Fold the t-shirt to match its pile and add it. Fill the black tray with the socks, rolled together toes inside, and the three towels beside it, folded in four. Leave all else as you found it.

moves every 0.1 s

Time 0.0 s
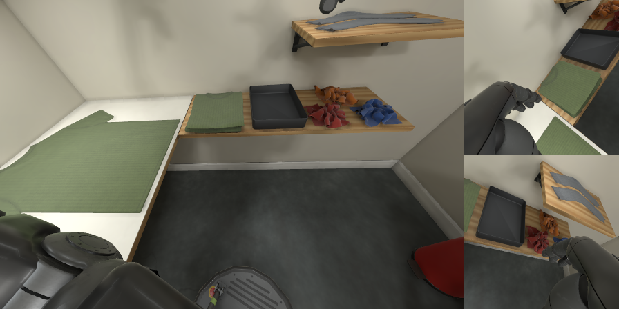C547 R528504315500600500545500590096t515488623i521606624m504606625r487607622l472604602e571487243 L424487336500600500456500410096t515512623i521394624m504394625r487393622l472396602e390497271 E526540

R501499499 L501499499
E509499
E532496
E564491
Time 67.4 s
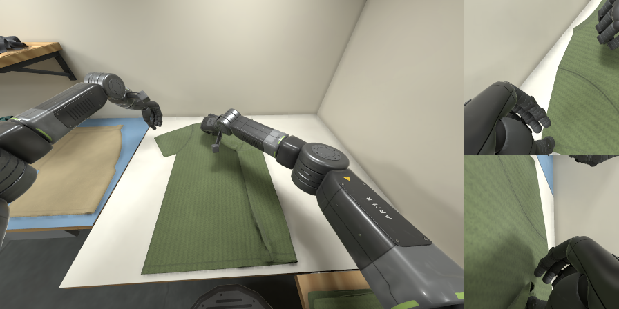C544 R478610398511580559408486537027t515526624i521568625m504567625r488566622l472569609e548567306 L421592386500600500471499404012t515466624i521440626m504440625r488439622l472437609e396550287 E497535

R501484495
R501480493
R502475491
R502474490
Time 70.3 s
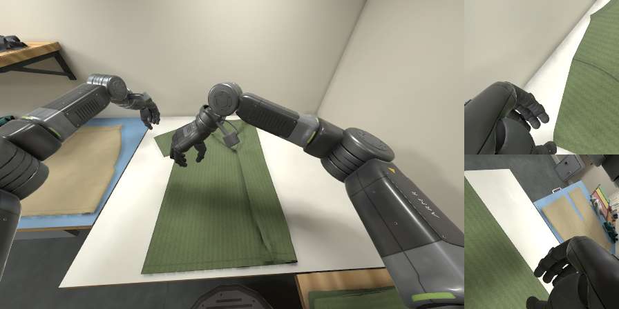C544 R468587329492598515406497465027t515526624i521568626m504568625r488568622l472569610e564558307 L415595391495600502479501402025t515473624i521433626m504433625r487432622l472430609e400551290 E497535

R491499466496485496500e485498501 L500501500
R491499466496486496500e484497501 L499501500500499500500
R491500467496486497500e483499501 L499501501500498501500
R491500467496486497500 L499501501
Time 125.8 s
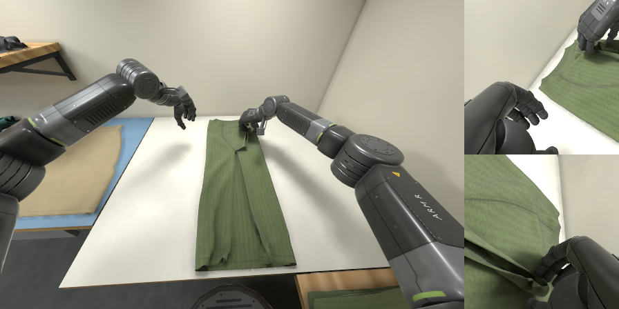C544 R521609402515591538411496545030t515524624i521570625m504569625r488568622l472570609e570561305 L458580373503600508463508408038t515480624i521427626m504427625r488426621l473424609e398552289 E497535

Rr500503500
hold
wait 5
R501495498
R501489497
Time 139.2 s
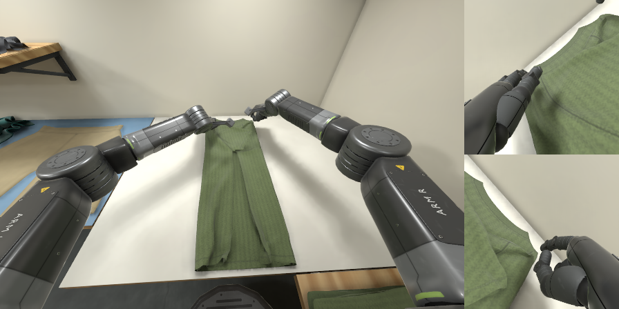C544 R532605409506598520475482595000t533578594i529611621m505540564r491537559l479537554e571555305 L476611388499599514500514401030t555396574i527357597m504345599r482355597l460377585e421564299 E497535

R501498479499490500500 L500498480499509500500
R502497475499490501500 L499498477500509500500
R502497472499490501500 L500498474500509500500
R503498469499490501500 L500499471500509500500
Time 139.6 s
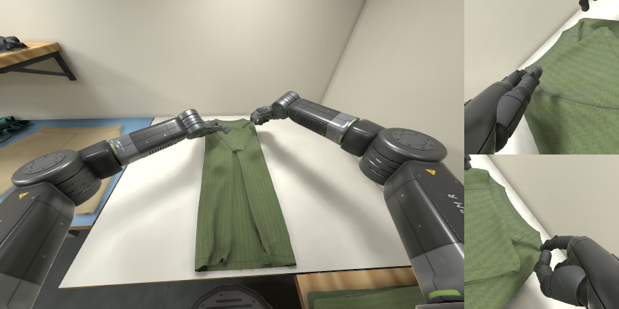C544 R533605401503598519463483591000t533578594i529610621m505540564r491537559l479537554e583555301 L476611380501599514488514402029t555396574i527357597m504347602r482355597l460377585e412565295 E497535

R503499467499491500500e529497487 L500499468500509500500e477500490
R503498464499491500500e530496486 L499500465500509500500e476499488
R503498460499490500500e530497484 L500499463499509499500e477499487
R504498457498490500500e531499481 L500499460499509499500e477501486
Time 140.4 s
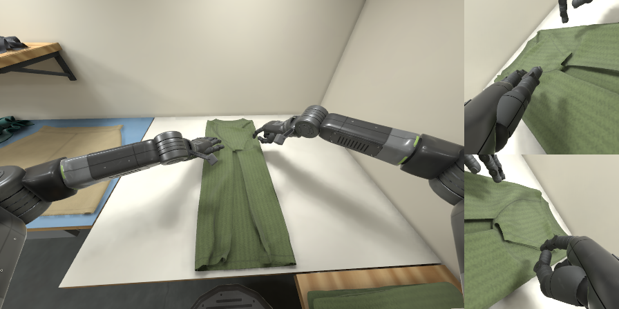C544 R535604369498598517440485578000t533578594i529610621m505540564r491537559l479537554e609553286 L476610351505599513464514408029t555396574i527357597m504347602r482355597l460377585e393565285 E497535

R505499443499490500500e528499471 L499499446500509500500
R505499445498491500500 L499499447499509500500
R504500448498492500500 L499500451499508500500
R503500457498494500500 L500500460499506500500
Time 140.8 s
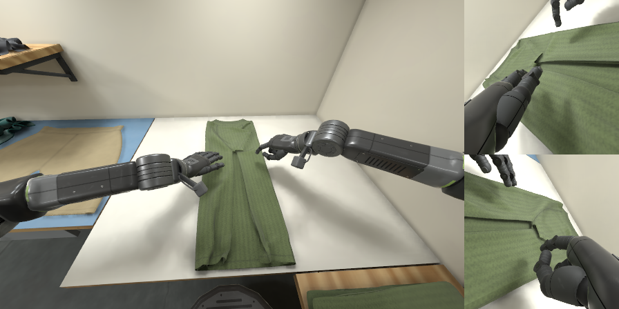C544 R537604346496599516429486569000t533578594i529610621m505540564r491537559l479537554e619554275 L476611328507599513452515413029t555396574i527357597m504347602r482355597l460377585e385566278 E497535

R503500467499495500500 L500500469499505500500
R500499499500500500500 L501499505500499500500
hold
hold
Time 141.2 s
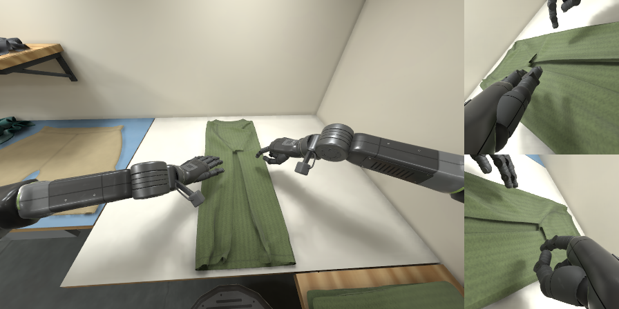C544 R537604343496599516428486568000t533578594i529610621m505540564r491537559l479537554e621554274 L476611326507599513451515414029t555396574i527357597m504347602r482355597l460377585e384567277 E497535

hold
hold
R497499499500503500500 L501499497
R493499499499506500500 L501499494500501500500
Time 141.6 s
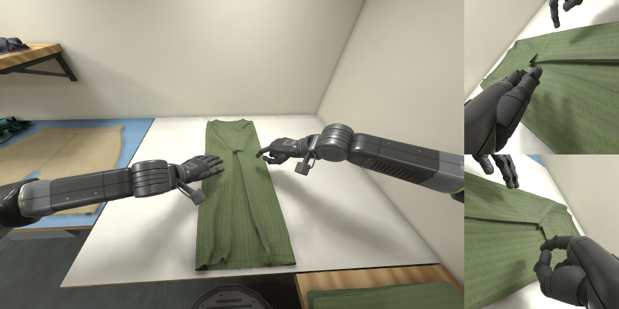C544 R537604343496599516429486569000t533578594i529610621m505540564r491537559l479537554e620554274 L476611326507599513451515414029t555396574i527357597m504347602r482355597l460377585e384567277 E497535

R489500499499509500500 L501500492
R487500499499511500500 L500500491500501500500
R486500499499513500500 L500501491500501500500
R487499499500513499500 L500502491500501500500
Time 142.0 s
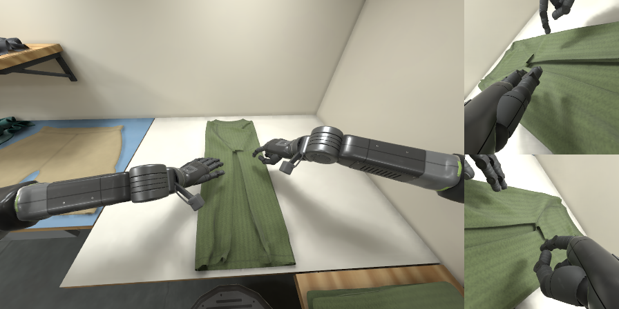C544 R533605343497599515438487578000t533578594i529610621m505540564r491537559l479537554e617554278 L476611323507599513450514415029t555396574i527357597m504347602r482355597l460377585e383567276 E497535

R489500499500514499500 L501503492500501500500
R491501499499513500500 L501503493500501500500
R492502500499513500500 L500504495500501500500
R494502500499513499500 L500504496500501500500
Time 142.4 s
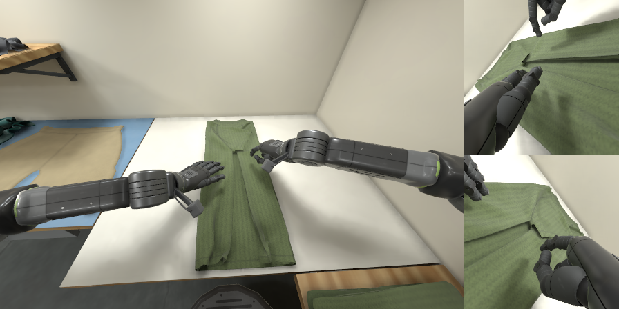C544 R529605343500599514454488588000t533578594i529610621m505540564r491537559l479537554e612556284 L477613320507599513449514415029t555396574i527357597m504347602r482355597l460377585e383568275 E497535

R496503500499512499500 L500505497500501500500
R498504501499510500500e491500508 L500507498500501500500
R499509503500506500500e493502506 L500509498
R499513505 L500511499e500502500
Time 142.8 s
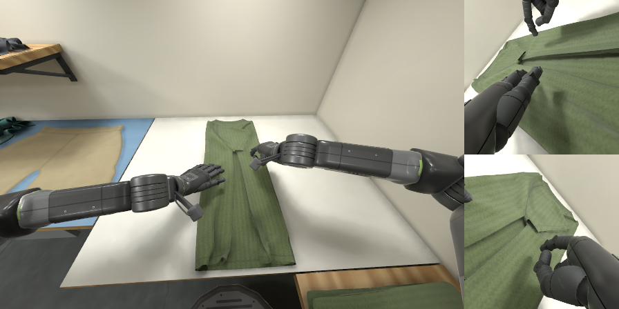C544 R527608344503599512468489594000t533578594i529610621m505540564r491537559l479537554e608556287 L477616320507599512448514416029t555396574i527357597m504347602r482355597l460377585e383570275 E497535

R500514505 L500510499e501502500
R500510504500500500500 L500507500
R500505501 L500503499
L500501499
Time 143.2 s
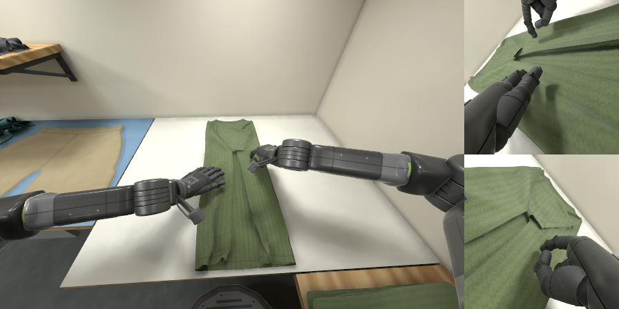C544 R527612346503599512469489594000t533578594i529610621m505540564r491537559l479537554e607559288 L477620320507599512448514416029t555396574i527357597m504347602r482355597l460377585e383571274 E497535

R500499499
hold
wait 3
R500499501
hold
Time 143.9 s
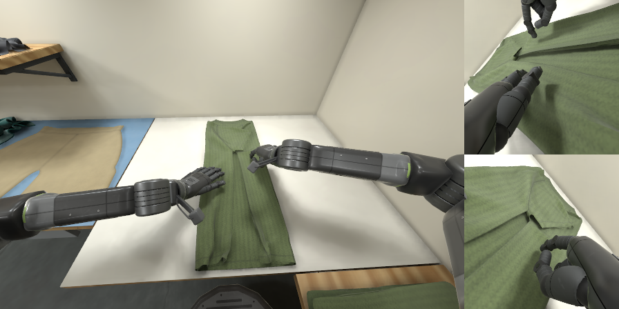C544 R528613346503599512469489594000t533578594i529610621m505540564r491537559l479537554e607559288 L477620320507599512448514416029t555396574i527357597m504347602r482355597l460377585e383571274 E497535

hold
hold
R499500499 L500500499
R499501499 L500501499
R500503499 L500502499
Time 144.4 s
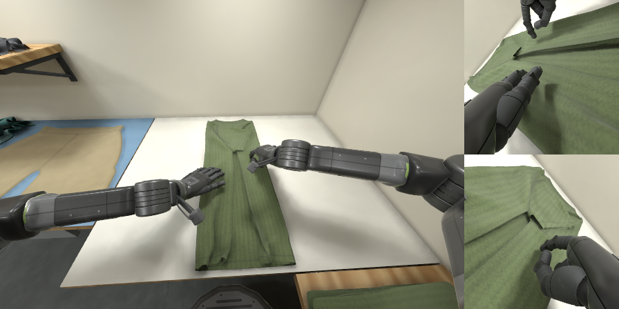C544 R527613346503599512468489594000t533578594i529610621m505540564r491537559l479537554e607559288 L477620320507599512448514416029t555396574i527357597m504347602r482355597l460377585e383571274 E497535

R500504498 L500503499
R500504498 L500504499
R500504498 L500504500499500500500
R500503499500501500500 L500503500
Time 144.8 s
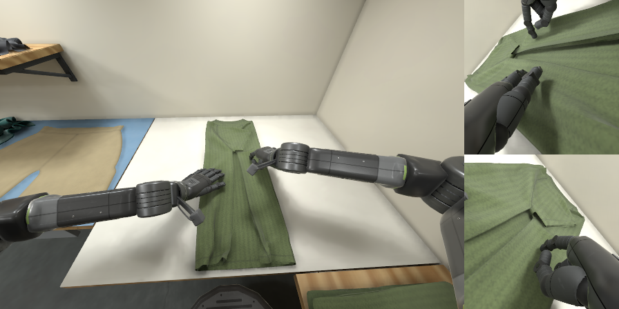C544 R527615346503599512468489594000t533578594i529610621m505540564r491537559l479537554e607560288 L477622320507599512448514416029t555396574i527357597m504347602r482355597l460377585e383572274 E497535

R500502499 L500502499
R500501499 L500502499
R500501499
hold
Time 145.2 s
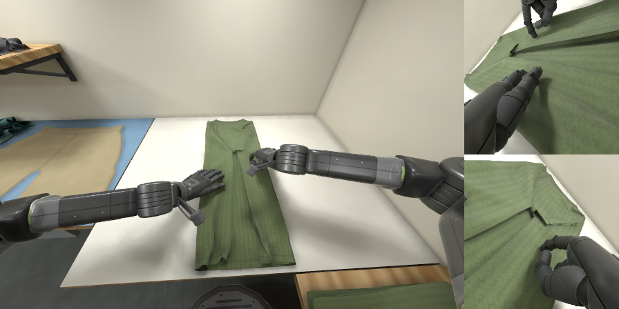C544 R527616346503599512469489595000t533578594i529610621m505540564r491537559l479537554e607561288 L477623320507599511448514416029t555396574i527357597m504347602r482355597l460377585e383573274 E497535

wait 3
L499499499
L497499499
R501499499 L495499499
R502499499 L494499498
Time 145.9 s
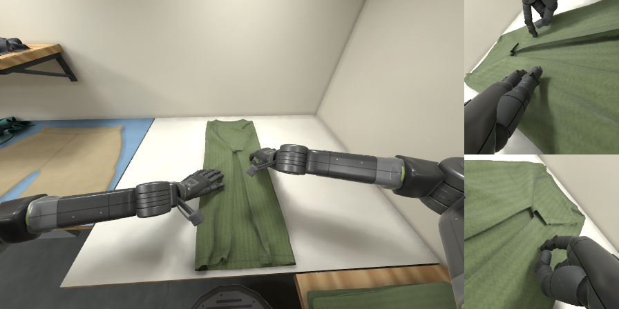C544 R527616346503599512469489595000t533578594i529610621m505540564r491537559l479537554e607561288 L476623320507599511448514416029t555396574i527357597m504347602r482355597l460377585e382572273 E497535

R502499499 L494499498
R502499499 L495499499
L495499499
R501499499 L494500499
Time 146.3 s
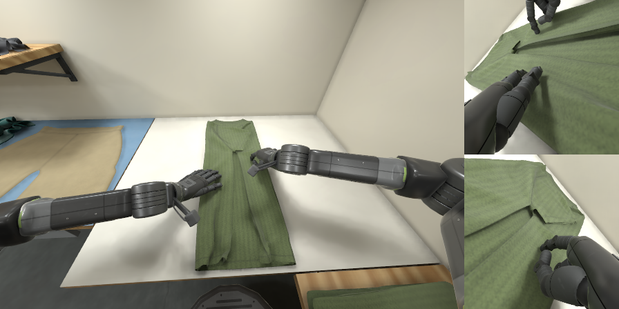C544 R528616346503599512469489595000t533578594i529610621m505540564r491537559l479537554e608561287 L474623319507599511448514416029t555396574i527357597m504347602r482355597l460377585e381572272 E497535

R501499499 L494500499
R502499499 L494499499
R502499499 L494499499
R502499499500499500500 L494499499501500500500
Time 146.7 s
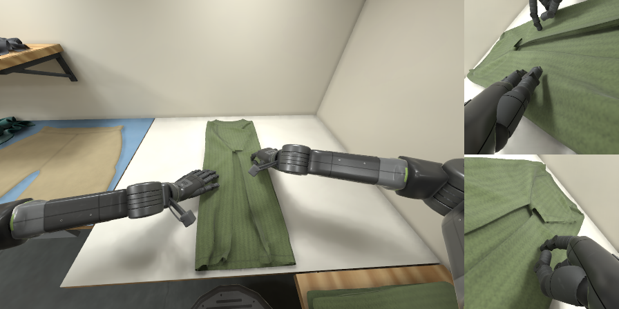C544 R529616346503599512469489595000t533578594i529610621m505540564r491537559l479537554e608561287 L471623319507599511448514416029t555396574i527357597m505347601r482355597l460377585e379571270 E497535

R502499499 L494499499
L494499498
R502499499 L494499499
L494500499
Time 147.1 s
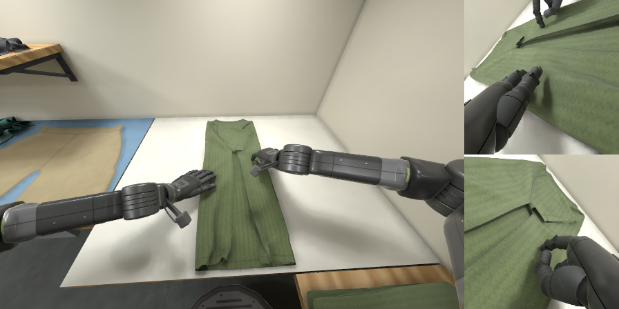C544 R529616346503599512468489594000t533578594i529610621m505540564r491537559l479537554e609561286 L469623319507599512448514416029t555396574i527357597m505347601r482355597l460377585e377571267 E497535

R502499499 L495499499
L496499499
Ri500499501 L497499499
R501499499
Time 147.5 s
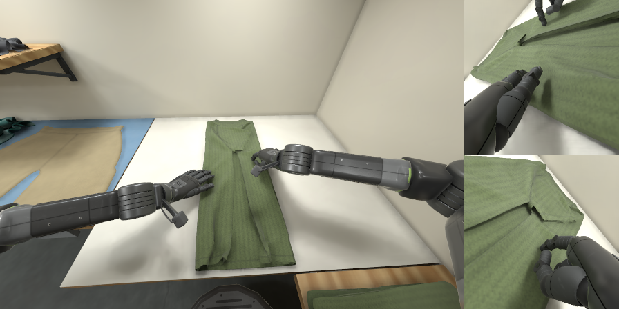C544 R530616346503599512468489594000t533578594i529610621m505540564r491537559l479537554e609561286 L467623319508599512448514416029t555396574i527357597m505347601r482355597l460377585e376570266 E497535

hold
L499499499
hold
L500499499
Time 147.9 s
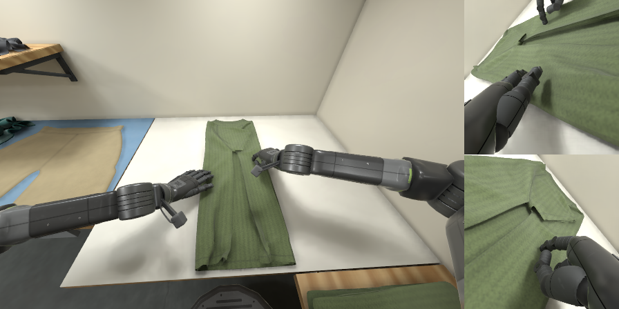C544 R530616346503599512468489594000t533578594i529610622m505540564r491537559l479537554e609561286 L467623319507599512448514416029t555396574i527357597m505347601r482355597l460377585e376570266 E497535

hold
hold
Ri500499500
L501499499
Ri500500499
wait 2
R499495500 L501493501
R499492501 L502486503
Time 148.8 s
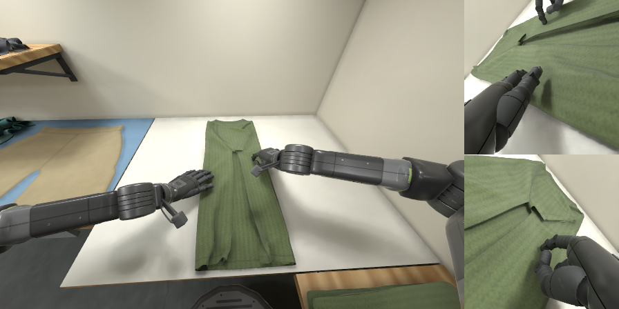C544 R530616346503599512468490594000t533578594i529610621m505540564r491537559l479537554e609560286 L467623319507599512448514416029t555396574i527357597m504347601r482355597l460377585e376570266 E497535

R499490502500501500500 L504482507500499500500
R498491502 L505484510500498500500
R498493503 L508490515500496501500
R498496503 L512495519500494500500e516499521
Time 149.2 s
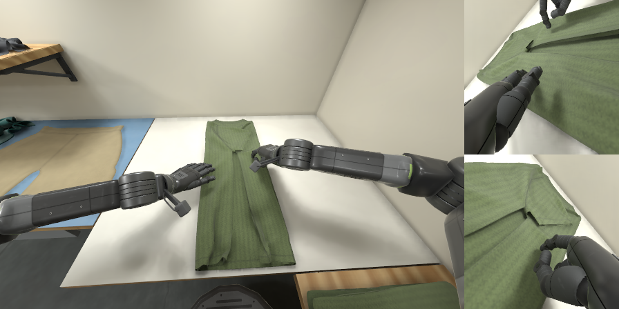C544 R529613347503599512469490595000t533578594i529610621m505540564r491537559l479537554e608559287 L469617323507599512450514414029t555396574i527357597m504347602r482355597l460377585e379568270 E497535

R499498504 L516498523500493500500
R499499504 L517499525500493500500
R498499505 L518499526500493500500
R497499504 L517499525501492500500
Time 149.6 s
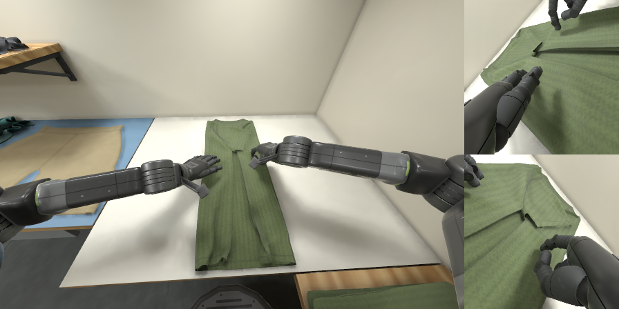C544 R529613349503599512469490595000t533578594i529610621m505540564r491537559l479537554e607559288 L475617333506599512459513410029t555396574i527357597m504347602r482355597l460377585e387569279 E497535

R497499505 L515498522501492500500
R498499505 L511499518501493500500
R498500504e496497503 L507503513501495500500
R498502503 L504507508
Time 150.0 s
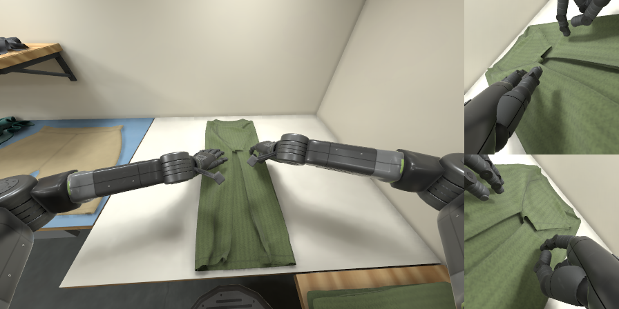C544 R528613351503599512469490595000t533578594i529610621m505540564r491537559l479537554e606559289 L480617341504599513467514407029t555396574i527357597m504347602r482355597l460377585e395571285 E497535

R498503503 L502510504
R498503502 L501510501500500500500
R499501501 L500507500
hold
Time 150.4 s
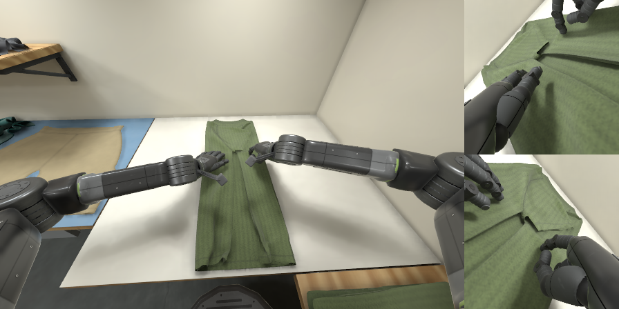C544 R527614352503599512469490595000t533578594i529610621m505540564r491537559l479537554e605559290 L481622342504599513468514406029t555396574i527357597m504347602r482355597l460377585e396573285 E497535

R500499499
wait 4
L499498499
hold
hold
hold
L500500500
R500500499
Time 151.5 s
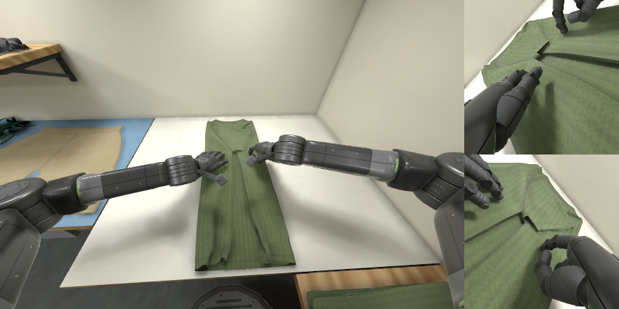C544 R527615352503599512469490595000t533578594i529610621m505540564r491537559l479537554e605559290 L481622343504599513468514406029t555396574i527357597m504347602r482355597l460377585e396573285 E497535

R500502499 L500501499
R500503498 L500502499
R500502498 L500503499
R499502498 L500502499
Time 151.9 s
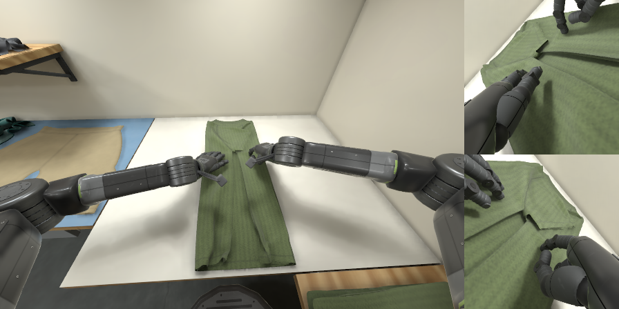C544 R527616352503599512469490595000t533578594i529610621m505540564r491537559l479537554e605560290 L481623343504599513468514406029t555396574i527357597m504347602r482355597l460377585e396574285 E497535

L500502499
R499501499
R500501499 L500501499
Ri500500501
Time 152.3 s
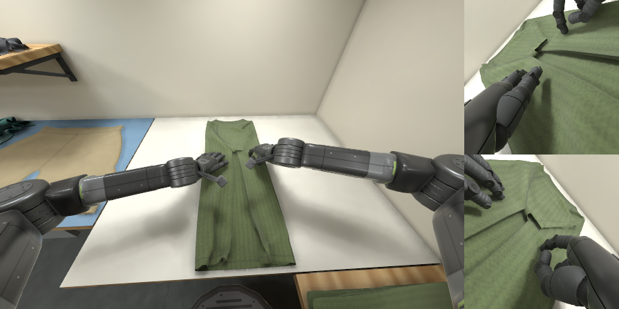C544 R527617352503599512469490595000t533578594i529610621m505540564r491537559l479537554e605561290 L481624343504599513468514406029t555396574i527357597m504347601r482355597l460377585e396574285 E497535

L500500499
hold
Lm500500501
Ri500499500
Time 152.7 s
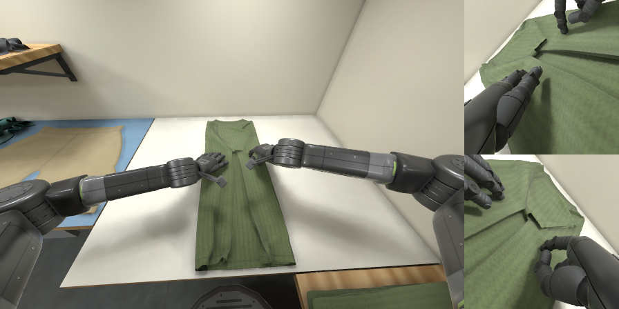C544 R527617352503599512469489595000t533578594i529610622m505540564r491537559l479537554e605561290 L481624343504599513468514406029t555396574i527357597m504346601r482355597l460377585e396575285 E497535

hold
Lm500501501
hold
L499499499
R501500499 L498499499m500501501
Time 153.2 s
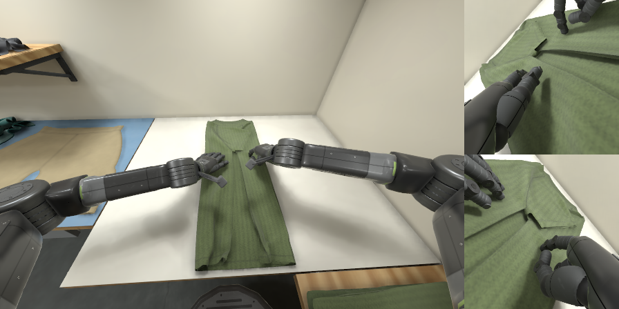C544 R527617352503599512469489595000t533578594i529610621m505540564r491537559l479537554e605561290 L481624343504599513468514406029t555396574i527357597m504346601r482355597l460377585e396575285 E497535

L496499499e497496499
R502499499 L495499499
R503499499i499498501 L494499499
R503499500 L494500499m500501501
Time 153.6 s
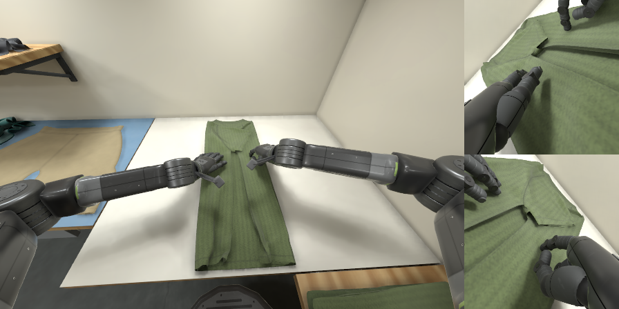C544 R528617352503599512469489595000t533578594i529611621m505540564r491537559l479537554e605561289 L479624343504599513468514406029t555396574i527357597m505346602r482355597l460377585e395574284 E497535

R503500500 L494500499
R503500500 L494500498m499502501
R504500499 L494499498
R504499499 L494499499
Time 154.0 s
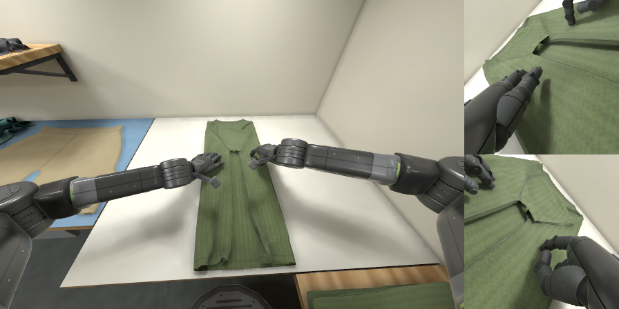C544 R529617352503599512469489594000t533578594i529610621m505540564r491537559l479537554e606561289 L476624342504599513468514406029t555396574i527357597m505347602r482355597l460377585e393573283 E497535

R503499499 L494499499
R503500500500499499500i499497501 L494500499m499501502
R503500500 L494500499
R503500499 L494499499
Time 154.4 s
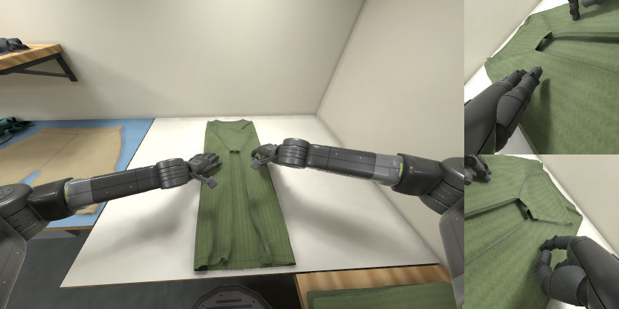C544 R530617352504599513468489594000t533578594i529610621m505540564r491537559l479537554e607561288 L474624342504599513468514406029t555396574i527357597m505347602r482355597l460377585e391573282 E497535

R503499499 L494499499
R503500499i498497501 L494499499
R503499500 L495500499
L495500498m498501502
